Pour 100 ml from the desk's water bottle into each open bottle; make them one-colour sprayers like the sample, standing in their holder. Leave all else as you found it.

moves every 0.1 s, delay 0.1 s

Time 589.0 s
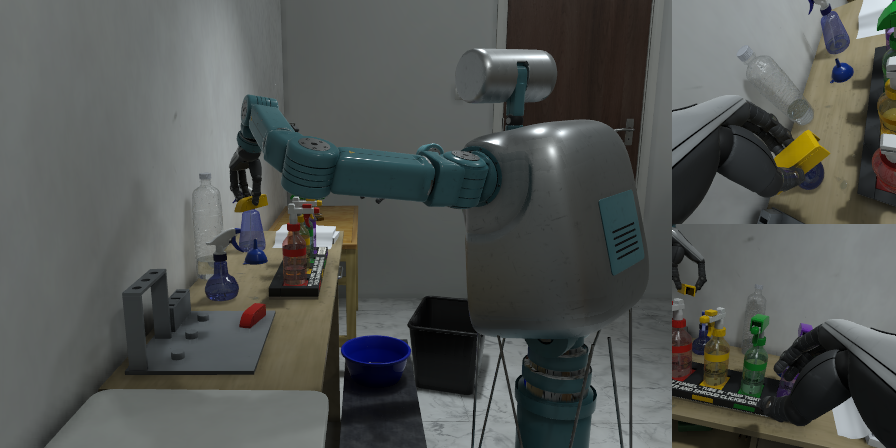C513 R524571663458577452409465524032t515524624i521570625m504571625e630578685 L450557595511599498565491424019t515470624i524437625m506436626e487531515

L522481554502528502500
L529488551503531503500
L535498542503532504500e499498529
L538506533503531504500e500502519
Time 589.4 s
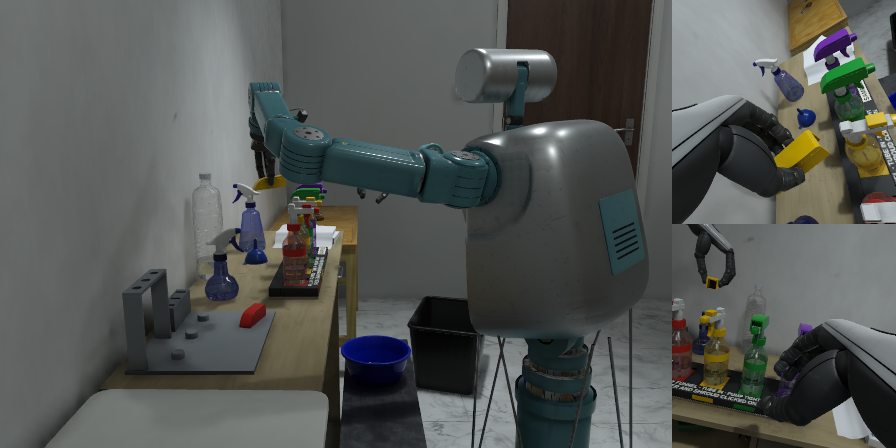C513 R524571663458577452409465524032t515524624i521570625m504571625e630578685 L461551617506600497527495404019t515470624i524437625m506436626e485528531

L537511522503527504500
L533513514503522504500
L524510508503516503500
L516507505502510501500
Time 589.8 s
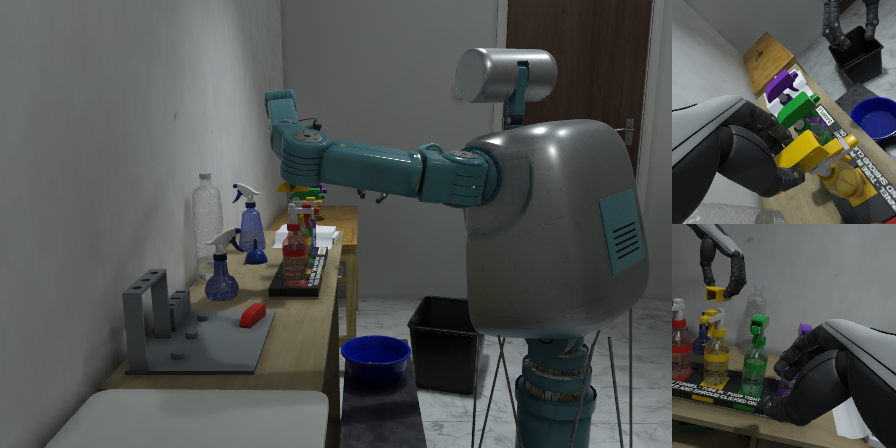C513 R524571663458577452409465524032t515524624i521570625m504571625e630578685 L474556624500600499495499400019t515470624i524437625m506436626e484531535

L508504502
L502501500500501500500
hold
hold
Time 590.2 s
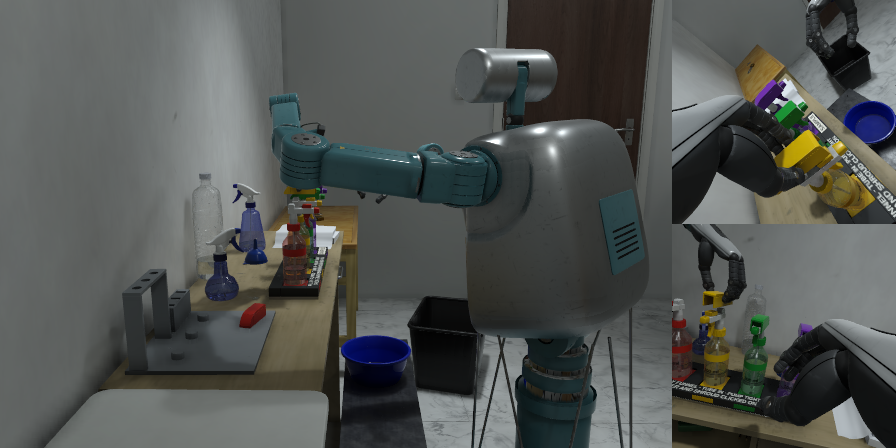C513 R524571663458577452409465524032t515524624i521570625m504571625e630578685 L476557625499600500490500400019t515470624i524437625m506436626e484532535

L500500500
hold
hold
hold
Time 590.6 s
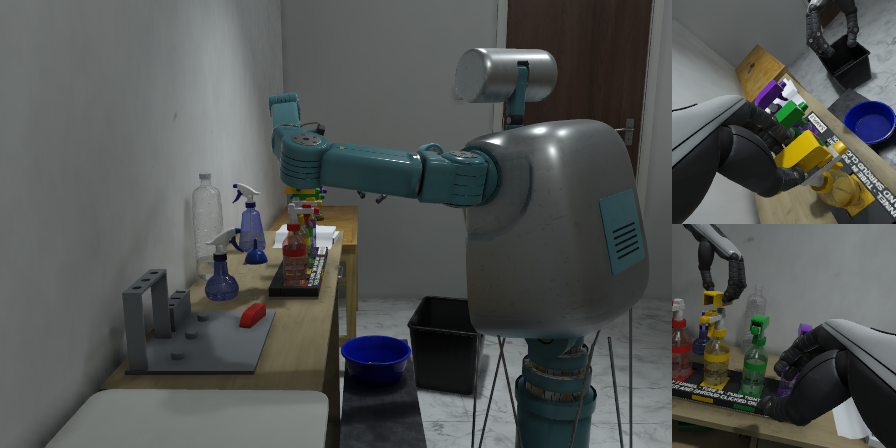C513 R524571663458577452409465524032t515524624i521570625m504571625e630578685 L476557625499600500491500400019t515470624i524437625m506436626e484532535

hold
hold
L501502499501501500500
L502505499
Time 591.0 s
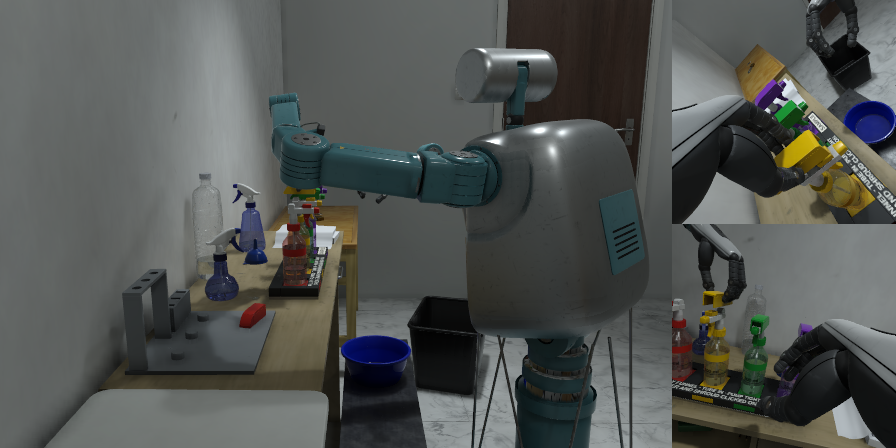C513 R524571663458577452409465524032t515524624i521570625m504571625e630578685 L476557625499600500490500400019t515470624i524437625m506436626e484532534

L502508499
L501510499501500500500
L500512499
L500512500
